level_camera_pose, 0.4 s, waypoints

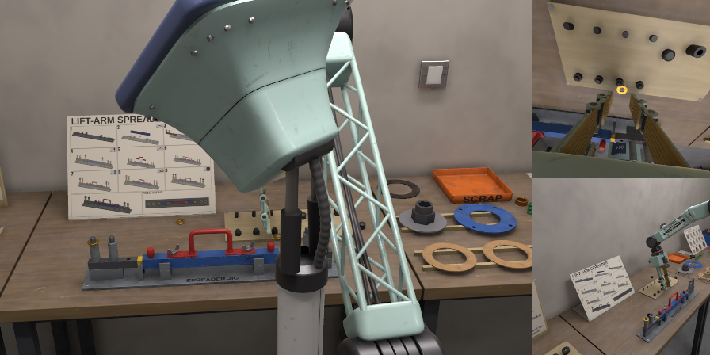R 30 825 1472, 3 93 -38, 100 0 7, 44. Base. Camera 869, 0 42 91, 100 0 0
R508706618503593462600500507044 B500500500

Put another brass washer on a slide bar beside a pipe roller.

R508711618502593463600500507044
